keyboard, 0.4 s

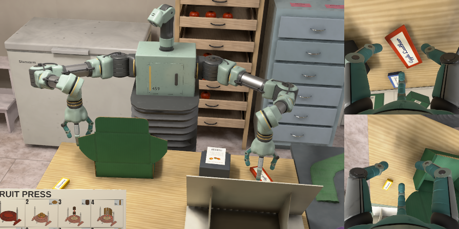R -364 1014 1503, 0 100 0, 94 0 -34, 67, tips 0 -41 146, 36 21 147, -36 21 147. L 371 1093 1409, 0 100 0, 96 0 27, 94, tips 0 55 147, 47 -27 147, -47 -27 147. Base. Camera 1938, 1 51 86, 100 -2 0

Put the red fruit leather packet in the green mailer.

L> f19 w1 x11 thumb 0 -7 0 index -5 4 0 middle 5 3 0
